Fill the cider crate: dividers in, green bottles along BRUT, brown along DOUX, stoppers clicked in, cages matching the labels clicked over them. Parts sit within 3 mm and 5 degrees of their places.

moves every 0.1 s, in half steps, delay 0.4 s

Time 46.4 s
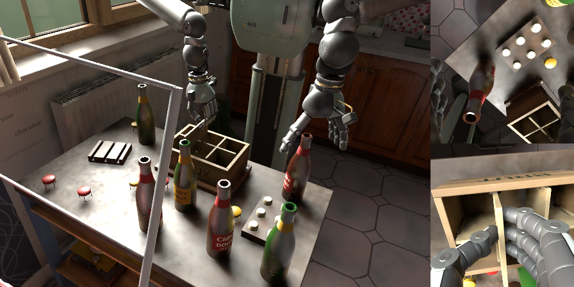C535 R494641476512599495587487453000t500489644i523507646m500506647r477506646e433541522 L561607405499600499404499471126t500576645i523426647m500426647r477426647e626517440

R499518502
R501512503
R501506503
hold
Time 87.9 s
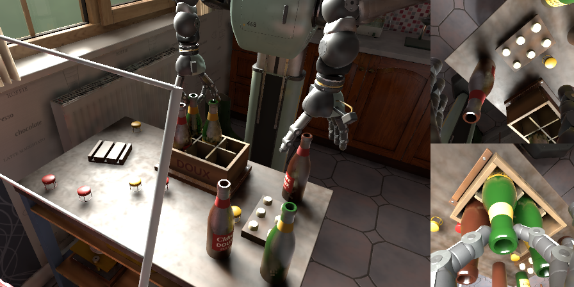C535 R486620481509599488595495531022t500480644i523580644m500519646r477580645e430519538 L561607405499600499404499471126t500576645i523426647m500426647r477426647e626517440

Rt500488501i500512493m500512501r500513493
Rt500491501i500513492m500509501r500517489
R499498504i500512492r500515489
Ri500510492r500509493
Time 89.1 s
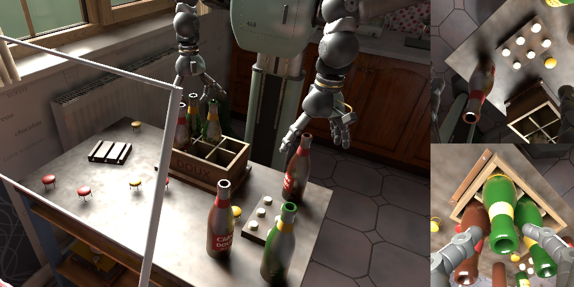C535 R486621481510599488595495531045t500468645i523599632m500530646r477602629e430519538 L561607405499600499404499471126t500576645i523415641m500426647r477415641e626517440

Li500498498r500498498
R501488503 L501496504t500496500i500498498m500504500r500498498
R502472501 L502492507t500493500m500507500
R502462501 L504490508t500490500m500510500
R501460503 L503490510t500490500m500510500
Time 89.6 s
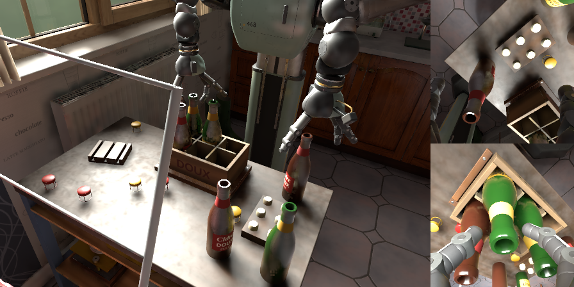C535 R486621481510599488595495531045t500468645i523603629m500530646r477602629e430519538 L561607405499600499404499471126t500576645i523399631m500426647r477399631e626517440

R494464504502506501500e506478513 L502490511501500498500t500491500m500510500
R483470507504514501500 L502492513t500492500m500510500
R463478510504522501500 L502496518500502500500t500494500m500511500
R439482517504528499500 L505498523500502500500t500494500m500511500
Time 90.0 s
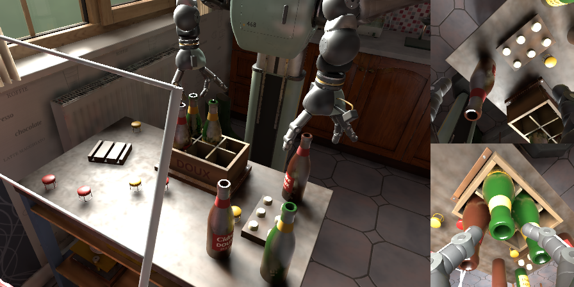C535 R486615480510599488595495531045t500468645i523603629m500530646r477602629e431516539 L562606406499600499404499471115t500567645i523400631m500435647r477400631e627517440

R424488522506532500500 L505498527t500494499m500511500
R421492521508536501500 L505498529501502498500t500493499m500511500
R423494520508538501500e488504534 L504500531t500492499m500511500
R426496518506536500500 L505502534501502498500t500491500m500512500
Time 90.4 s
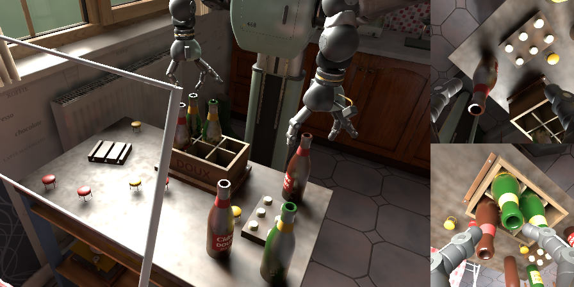C535 R480609482507599489598495519045t500468645i523603629m500531646r477602629e431513544 L562605409500600499404499472093t500559646i523400631m500448647r477400631e628516441

R426496518506536500500 L508502537501502498500t500491500m500510500
R425498520508536501500 L508500537501502498500t500491500m500505500
R425500520506534500500 L507500534501502498500t500491500m500504500
R428504519506532500500e491512520 L506500532501502498500t500491500
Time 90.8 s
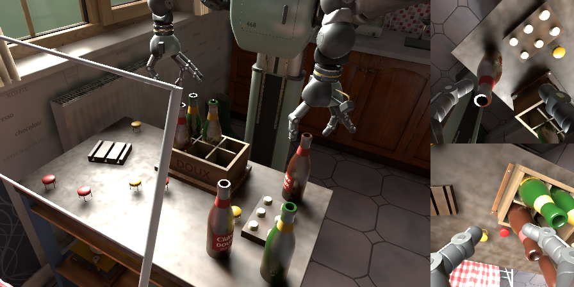C535 R463607486505600493599494491045t500468645i523603629m500530646r477602629e426515554 L563606415501600499404500473073t500551645i523400631m500460647r477400631e630517441

R442510515506528500500e494508511 L506500530t500490500
R465514509504522499500e496508501 L506502525t500496499i500498498m500507498r500498498e498488506
R487514506502512501500e497506497 L505502521501502498500t500487498i500501500m500522494r500501500e495484507
R497506503 L506502519t500498500i500498498m500499500r500498498e494486504
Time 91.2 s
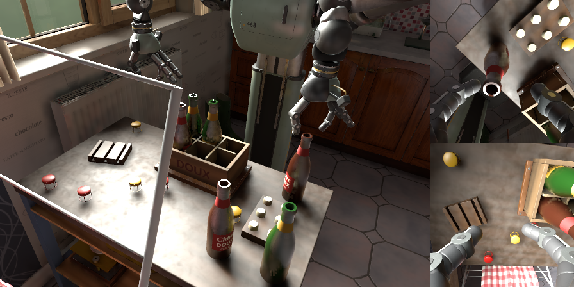C535 R446608490505600496594494466045t500468645i523603629m500531646r477602629e423518561 L565606422502600499403502475056t500542645i523400631m500468647r477400631e633517442

L505504517t500498500i500496496r500496496e497492503
R502498501500500500500 L502506511i500496496r500496496
L504508508i500496496r500496496
L502510507
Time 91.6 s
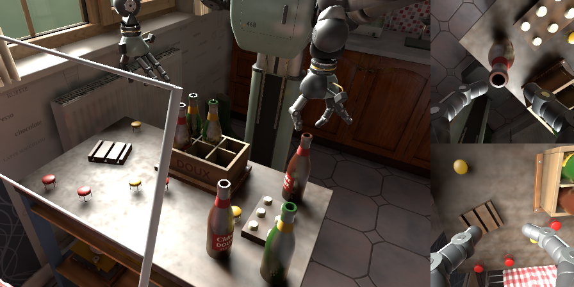C535 R440611492505600499588495453045t500468645i523603629m500531646r477602629e422520563 L566607427503600499403503476034t500532644i523402633m500480644r477402633e633515443

L502508507i500496496r500496496
hold
hold
L502498501
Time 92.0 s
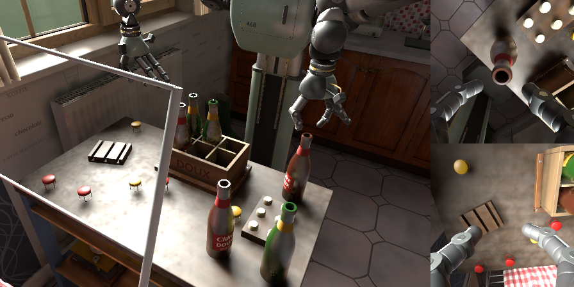C535 R439610492505600499588495453045t500468645i523603629m500531646r477602629e422520563 L566608429503600499403503476044t500532645i523402633m500470647r477402633e633514444

Li500496496r500496496
L502506501501500498500t500497500m500503500
L502520501t500494500m500507500
L502532501t500490500i500495496m500510500r500495496
L502538501t500489500m500511500
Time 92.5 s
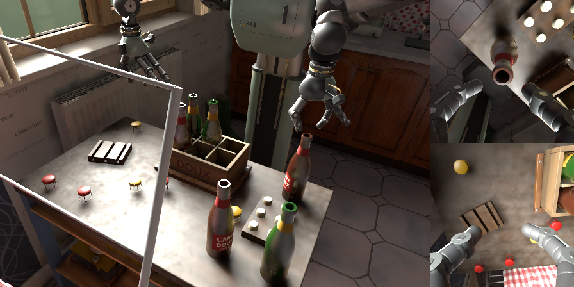C535 R440611492505600499588495453045t500468645i523603629m500531646r477602629e422520563 L566609429503600499403503476045t500532645i523402633m500470647r477402633e634515444

L502538501t500489500m500511500
L502534501t500499500m500504499
L499526502t500494497i500501500m500514494r500501500
Lt500487494i500504504m500525488r500504504
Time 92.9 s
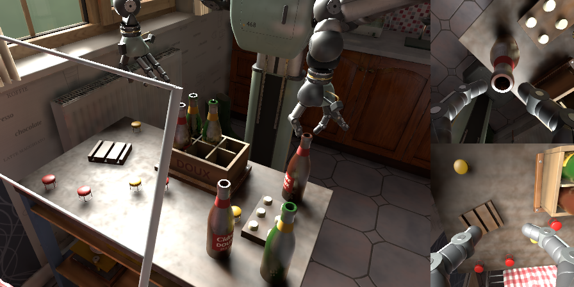C535 R439611491505600499588495453045t500468645i523603629m500531646r477602629e422520563 L566613429504600500403504476035t500527645i523402633m500475647r477402633e632516442

Lt500484493i500507506m500525488r500507506
Lt500483494i500507505m500525489r500507505
Li500506505r500506505
Lt500484494i500505504r500505504
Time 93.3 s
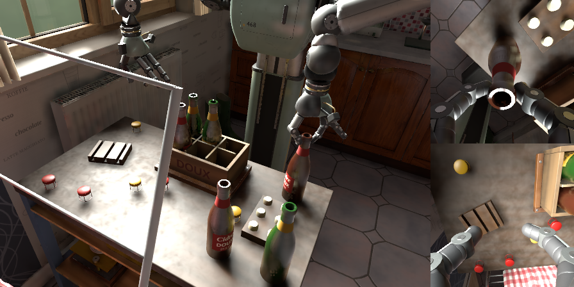C535 R440610491505600499588495453045t500468645i523603629m500531646r477602629e422520563 L566621429504600500403504476021t500521644i523400632m500482645r477400632e631520440

Li500506504r500506504
Li500503502r500503502
hold
L501490503
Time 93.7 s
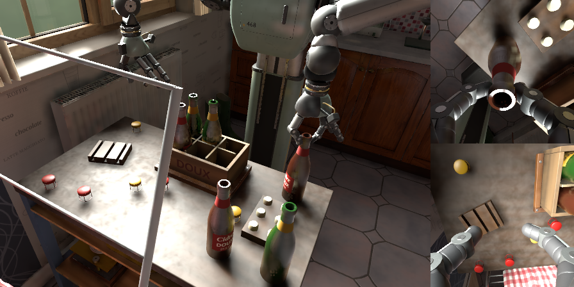C535 R440611491505600499588495453045t500468645i523603629m500531646r477602629e422520563 L566621429504600500403504476019t500520644i523408638m500483645r477408638e631520440

L501474503
L497458501e499476510
L490446503500502500500
L480440508
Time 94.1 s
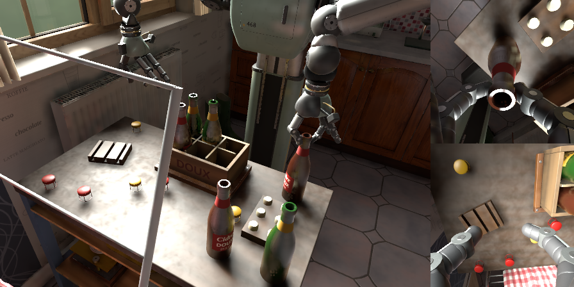C535 R440611491505600499588495453045t500468645i523603629m500531646r477602629e422520563 L566621429504600500403504476019t500520644i523414642m500483645r477414642e631520440

L467434510500504500500
L456434510500504500500
L447438513500504500500
L437442516500504500500
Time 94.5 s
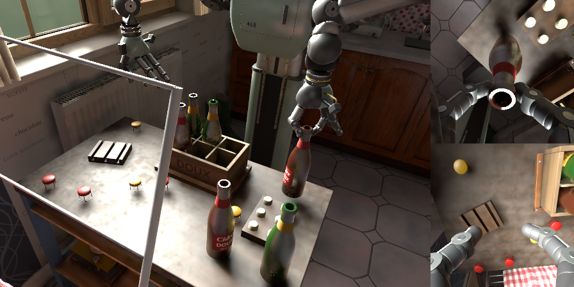C535 R440610491505600499588495453045t500468645i523603629m500531646r477602629e422520563 L565613429504600500403504477019t500520644i523414642m500483646r477414642e631516442

L428442519500506500500e429452515
L421446519500506500500e421446525
L419450518499506502500e420458523
L419462520499506502500e421476514
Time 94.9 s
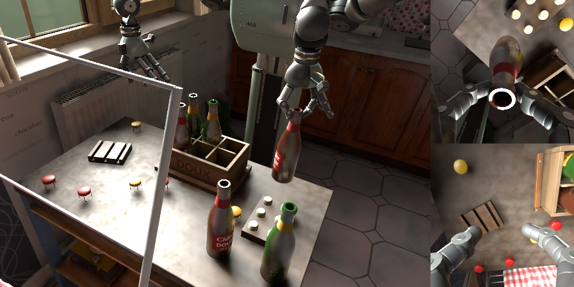C535 R440611491505600499588495453045t500468645i523603629m500531646r477602629e422520563 L555601432504600500402504479019t500520644i523414642m500483646r477414642e624510443

L416472521499506502500e418486511
L413480524500508500500e412492514
L414484527500508500500e414496516
L415488531499506502500e417500518
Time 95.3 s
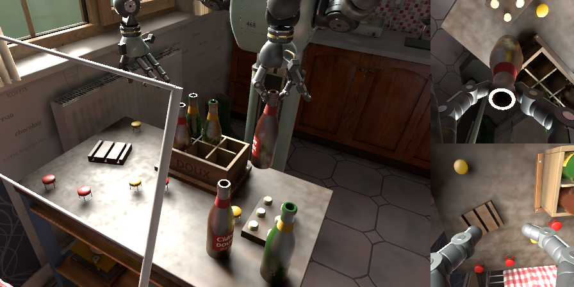C535 R439611492505600499588495453045t500468645i523603629m500531646r477602629e422520563 L537591436504600500401504484019t500520644i523414642m500483646r477414642e609500447

L416492534501506503500e418504522
L422494536499506502500e421506525
L427494538499504502500e425506527
L439494534499504502500e438506525
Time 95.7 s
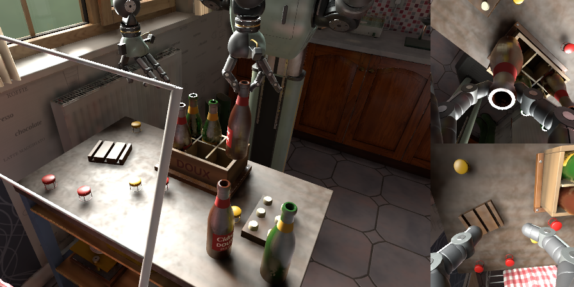C535 R439611491505600499588495453045t500468645i523603629m500531646r477602629e422520563 L518588441505600500401505489019t500520644i523414642m500483646r477414642e591498451

L451496530499504502500e450508523
L464500525499504502500e459508520
L476504519e470508513
L487508512e480510503
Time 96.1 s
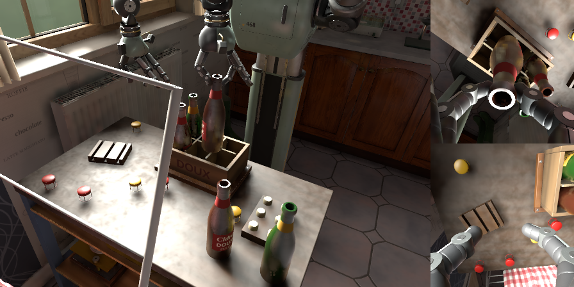C535 R439611492505600499588495453045t500468645i523603629m500531646r477602629e422520563 L500588449504600500400504493019t500520644i523414642m500483646r477414642e574499456

L495512507502502501500e485512499
L501510503e491510497
Le494504500
hold
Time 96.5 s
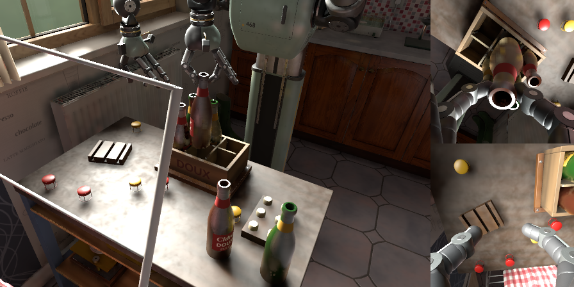C535 R439611492505600499588495453045t500468645i523603629m500531646r477602629e422520563 L492589454504600499400504495019t500520644i523414642m500483646r477414642e565500460

hold
hold
hold
hold
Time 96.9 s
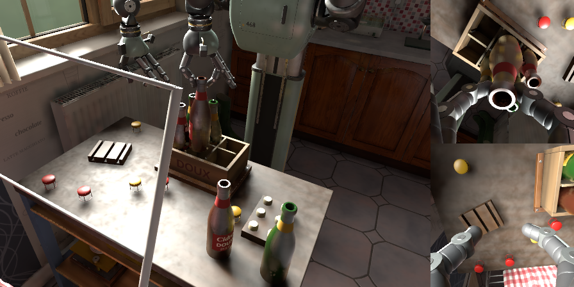C535 R439611491505600499588495453045t500468645i523603629m500531646r477602629e422520563 L492592454504600500400504496019t500520644i523414642m500483646r477414642e564502459

L506494500
hold
hold
hold
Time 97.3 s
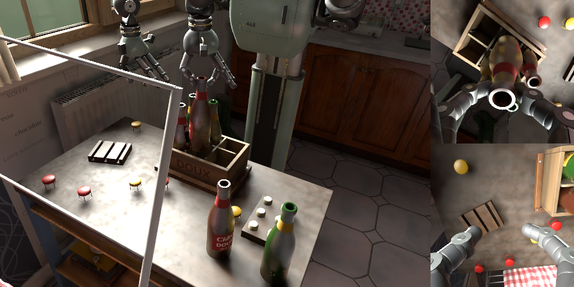C535 R439611492505600499588495453045t500468645i523603629m500531646r477602629e422520563 L492592454504600500400504496019t500520644i523414642m500483646r477414642e564502459

L502496501498500499500
L502500501499500497500
L504502501
L504502501501500498500
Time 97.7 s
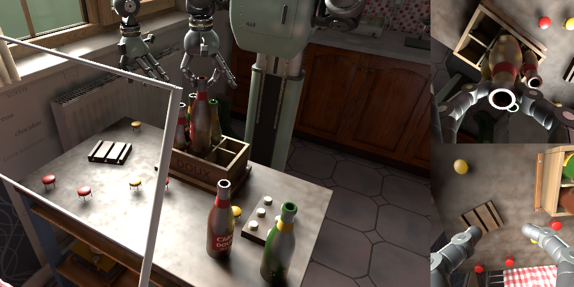C535 R439611491505600499588495453045t500468645i523603629m500531646r477602629e422520563 L492592454504600500400504496019t500520644i523414642m500483646r477414642e564502459

L504502501
L503504503
L504504501
L504502501
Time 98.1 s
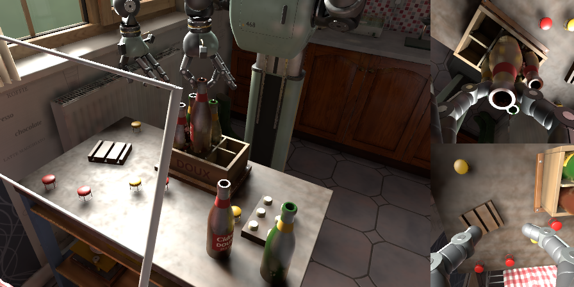C535 R439611492505600499588495453045t500468645i523603629m500531646r477602629e422520563 L492593454506600500400506496019t500520644i523413642m500483646r477414642e563502460

L504502501
L503502503
L504500501
L504498501
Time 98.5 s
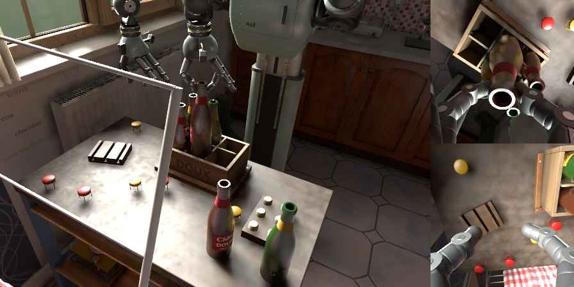C535 R439611491505600499588495453045t500468645i523603629m500531646r477602629e422520563 L492596454506600500400506496019t500520644i523413642m500483646r477413642e562503459

hold
hold
hold
L503518503
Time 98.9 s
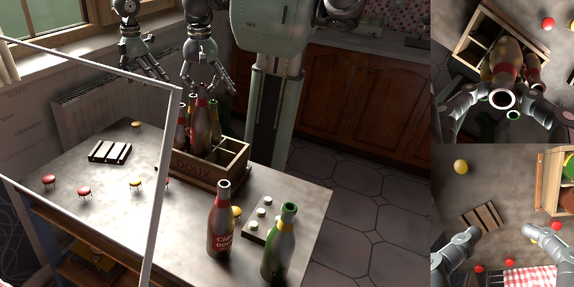C535 R439611492505600499588495453045t500468645i523603629m500531646r477602629e422520563 L492597454506600500400506496019t500520644i523413642m500483646r477413642e562504459

L503544503
L504564501
L503566499
L502554501
L503536503
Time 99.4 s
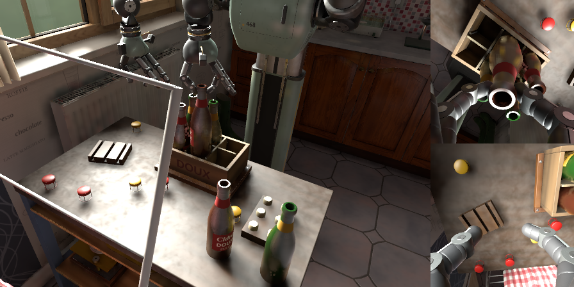C535 R439611492505600499588495453045t500468645i523603629m500531646r477602629e422520563 L492599454506600500400506496019t500520644i523413642m500483646r477413642e562505458

L505518504
L506510502
L504504501
L502504501
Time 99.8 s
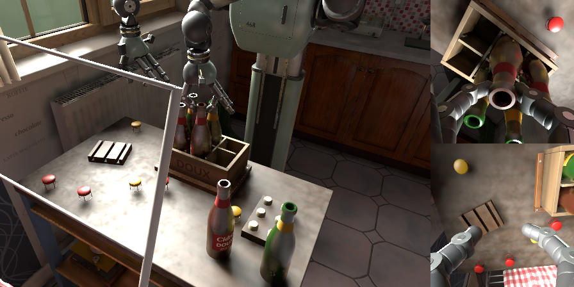C535 R439611491505600499588495453045t500468645i523603629m500531646r477602629e422520563 L492614454506600500400506496019t500520644i523413642m500483646r477413642e559514454

hold
hold
L504496501
L504494501
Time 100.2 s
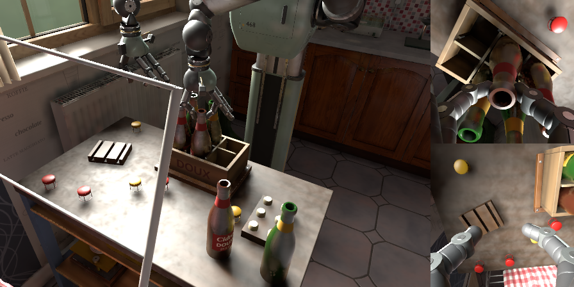C535 R439611492505600499588495453045t500468645i523603629m500531646r477602629e422520563 L492618454506600500400506496019t500520644i523413642m500483646r477413642e558516453

L504490499
L503486499
hold
hold
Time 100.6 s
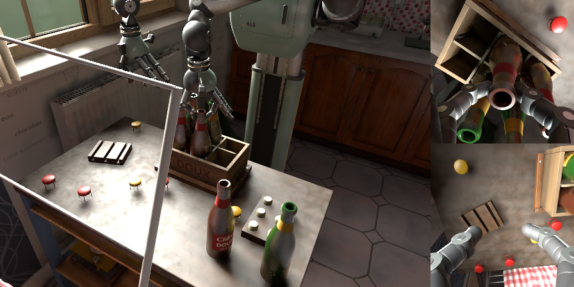C535 R439611492505600499588495453045t500468645i523603629m500531646r477602629e422520563 L492618454506600500400506496019t500520644i523413642m500483646r477413642e558516453

L504498501
L504502499
L504504499
L502504501
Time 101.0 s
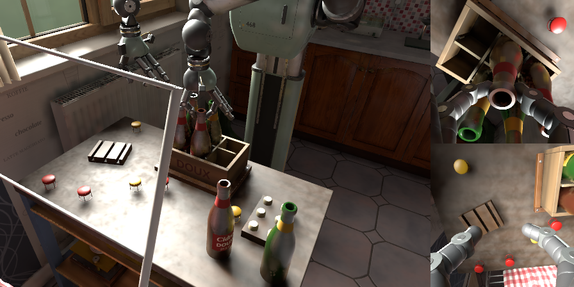C535 R439611491505600499588495453045t500468645i523603629m500531646r477602629e422520563 L492618454506600500400506496019t500520644i523413642m500483646r477413642e558516453

L504504501
hold
hold
L504508499t500488495m500519492
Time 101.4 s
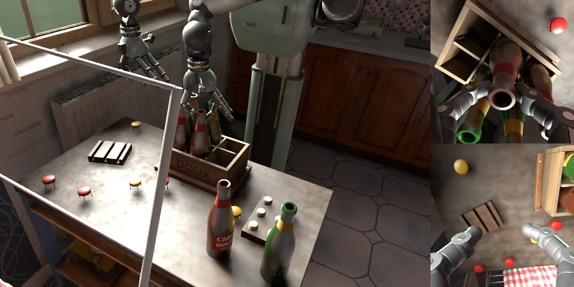C535 R439611492505600499588495453045t500468645i523603629m500531646r477602629e422520563 L492619454506600500400506496019t500520644i523413642m500483646r477413642e558516453

Lt500496499i500499500m500507498r500499500
Lt500501500m500500501
Lm500499500
L504504501t500501500
Lt500501500i500502501m500500499r500502501
Lt500503500i500501501m500497500r500501501
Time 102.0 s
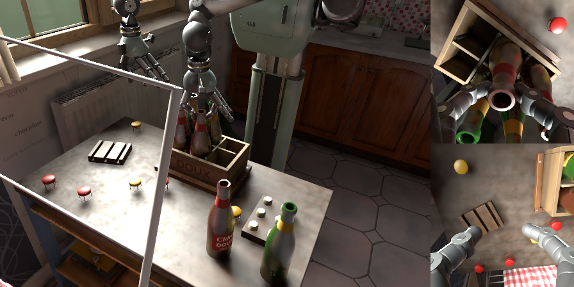C535 R439611492505600499588495453045t500468645i523603629m500531646r477602629e422520563 L492619454506600500400506496019t500520644i523413642m500483645r477413642e558517453

Lt500508500i500494496m500492500r500494496
Lt500513501i500489492m500488501r500489492
Lt500510501i500493495m500491501r500493495
Lt500505501i500489491r500489491
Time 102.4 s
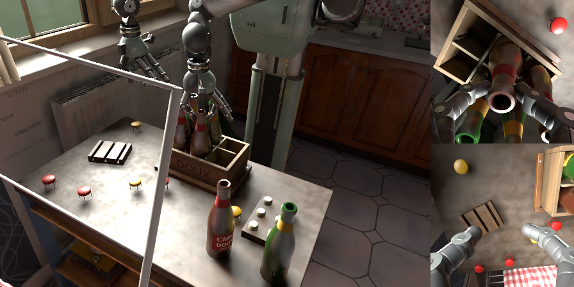C535 R439611491505600499588495453045t500468645i523603629m500531646r477602629e422520563 L492619454506600500400506496024t500522644i523413641m500481646r477413641e558517453

hold
L504488501
L504470501i500493494r500493494
L504458501
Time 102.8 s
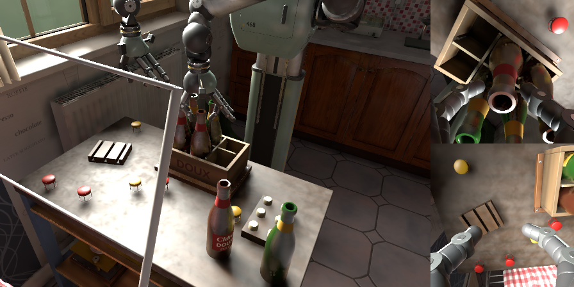C535 R439611492505600499588495453045t500468645i523603629m500531646r477602629e422520563 L492620454506600500400506496040t500530644i523409639m500472646r477409639e558517453

L504458501500498500500
L505468498500494500500
L508478490502486501500i500497497r500497497
L516484474504478501500
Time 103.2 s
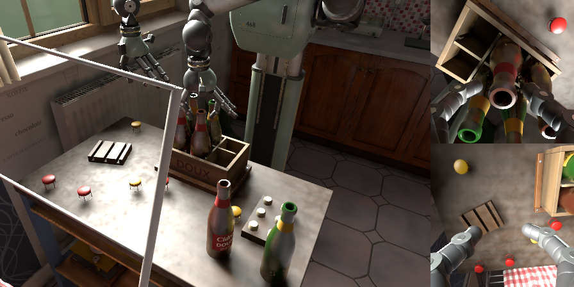C535 R439611492505600499588495453045t500468645i523603629m500531646r477602629e422520563 L492618454506600500400506496046t500533645i523403634m500469647r477404634e559515453

L527488454506470502500
L539492437506464502500i500497497r500497497e535506474
L545494427506464502500
L546496425506464502500
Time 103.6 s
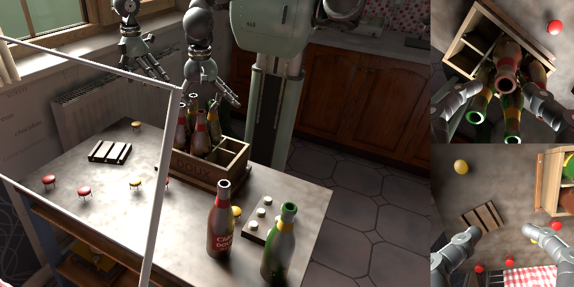C535 R439611492505600499588495453045t500468645i523603629m500531646r477602629e422520563 L493610453506600500401506491046t500533645i523399631m500469647r477399631e561512454

L545498427506464502500
L542498428505464504500
L542498430505462504500
L543498432505462504500
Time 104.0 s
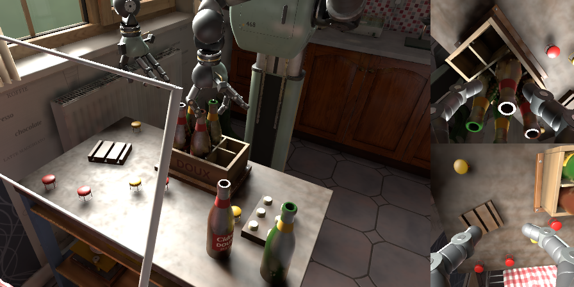C535 R439611491505600499588495453045t500468645i523603629m500531646r477602629e422520563 L499608440503600506406505467046t500533645i523400631m500469647r477400631e569513448

L540496434504464506500
L540496436502464505500
L539498437502464505500
L538498439502464505500
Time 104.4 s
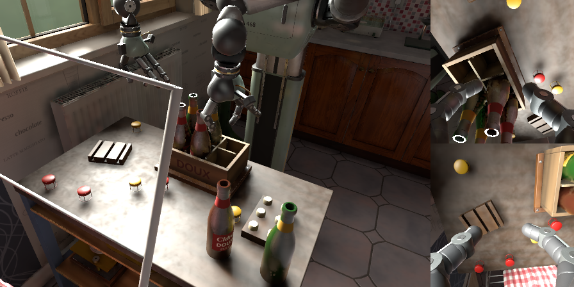C535 R439611492505600499588495453045t500468645i523603629m500531646r477602629e422520563 L508608424499599511419505442046t500533645i523400631m500469647r477400631e578517442

L538498439502464505500
L540498436502462505500
L540498436502462505500
L540498436502464507500
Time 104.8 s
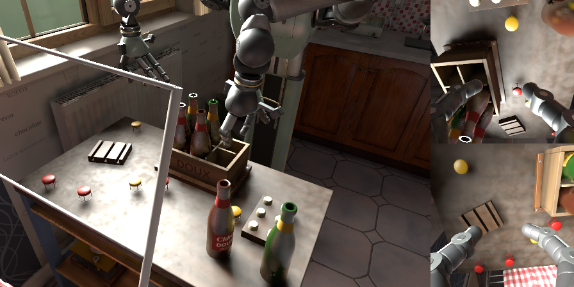C535 R439611492505600499588495453045t500468645i523603629m500531646r477602629e422520563 L516607409492599513438505422046t500533645i523400631m500469647r477400631e587520438

L540500434500464506500
L541498432500462506500
L544498431500462506500
L545498427500464506500
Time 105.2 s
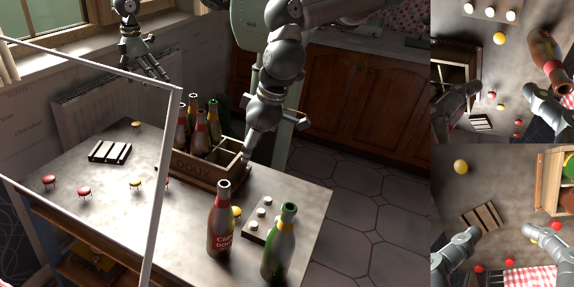C535 R439611491505600499588495453045t500468645i523603629m500531646r477602629e422520563 L523607395484598512461505408046t500533645i523400631m500469647r477400631e592524435

L545498427498464506500
L540502434498464506500
L534506444498466506500
L523508464498472506500
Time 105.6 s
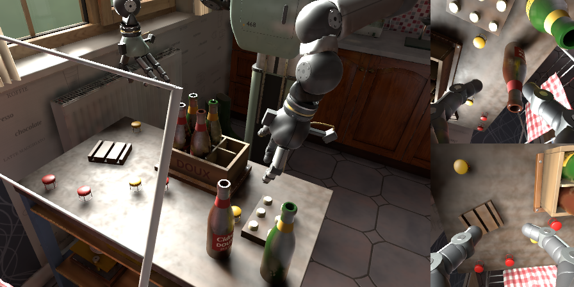C535 R439611491505600499588495453045t500468645i523603629m500531646r477602629e422520563 L532607379477597507488505401046t500533645i523400631m500469647r477400631e596528433

L513508481499478504500
L508506496499486502500
hold
L501500503
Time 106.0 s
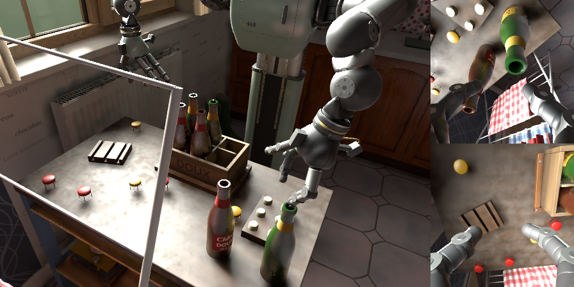C535 R439611491505600499588495453045t500468645i523603629m500531646r477602629e422520563 L540608364471596500514505401046t500533645i523400631m500469647r477400631e595533432

hold
hold
L502512507498500499500t500496500i500498498m500504500r500498498
L501528509t500493500m500507500
